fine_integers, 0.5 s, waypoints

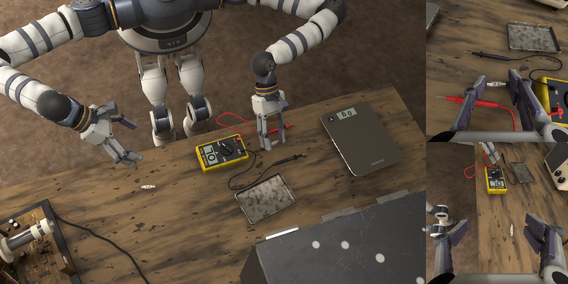R 431 -194 132, 23 63 -74, 97 -14 19, 104. L 486 195 24, 64 0 -77, 16 -98 14, 45. Camera 944 -151 1085, -43 15 -89, 30 95 1
43148,-19379,13164,-19473,-18168,-9143,10381,48556,19505,2421,28659,3104,10451,4461

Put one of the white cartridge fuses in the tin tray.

43246,-19298,13223,-19476,-18177,-9139,10380,48493,19786,2058,28827,3134,10373,0
